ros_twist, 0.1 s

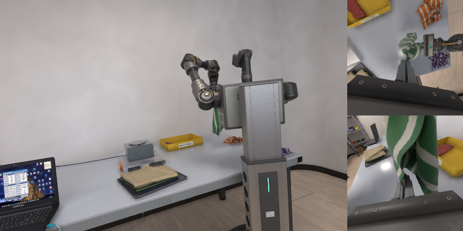R 472 87 217, -15 90 -41, 99 17 0, 2. L 474 126 445, 0 0 -100, -21 -98 0, 2. Base. Camera -1228 448 545, 99 2 -12, 1 -99 -11

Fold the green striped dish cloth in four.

right_twist: {linear: {x: 0.018, y: -0.080, z: 0.037}, angular: {x: -0.49, y: -0.06, z: -0.13}}
right_gripper: {position: 0.000}
left_twist: {linear: {x: 0.017, y: 0.064, z: -0.015}, angular: {x: -0.01, y: 0.00, z: -0.52}}
left_gripper: {position: 0.000}
cmd_vel: {linear: {x: 0.000, y: 0.000}, angular: {z: 0.00}}
